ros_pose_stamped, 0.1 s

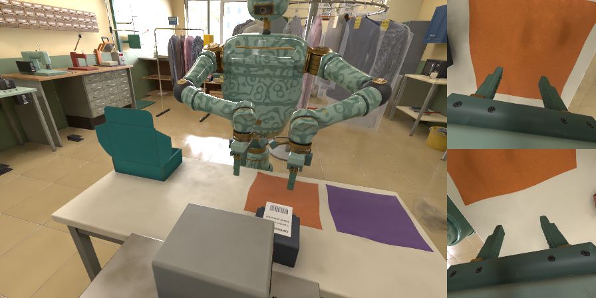R 452 -12 902, 0 -1 -100, 99 -15 0, 65. L 481 178 902, 0 -1 -100, -99 14 0, 65. Base. Camera 1132 93 1328, -86 -22 -45, -26 97 2
right_pose: {position: {x: 0.4517, y: -0.0118, z: 0.9025}, orientation: {x: 0.759, y: 0.652, z: -0.005, w: 0.004}}
right_gripper: {position: 0.0649}
left_pose: {position: {x: 0.4807, y: 0.1784, z: 0.9017}, orientation: {x: 0.656, y: -0.755, z: 0.003, w: 0.002}}
left_gripper: {position: 0.0651}
base: {forward: 0.0000, left: 0.0000, turn_left: 0.000}

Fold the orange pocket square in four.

right_pose: {position: {x: 0.4516, y: -0.0127, z: 0.9026}, orientation: {x: 0.759, y: 0.651, z: -0.004, w: 0.004}}
left_pose: {position: {x: 0.4805, y: 0.1775, z: 0.9020}, orientation: {x: 0.657, y: -0.754, z: 0.003, w: 0.001}}
base: {forward: 0.0044, left: 0.0441, turn_left: -0.001}
